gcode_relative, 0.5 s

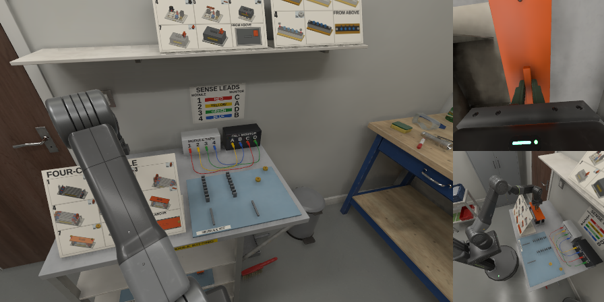R 708 121 129, 0 0 -100, 99 -16 0, 13. Base. Camera -85 -32 711, 75 -30 -58, -37 -93 0

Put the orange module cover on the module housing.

G91 G1 X0.1 Y-0.2 Z-9.1 A0.2 B-0.5 C0.0 S0.4
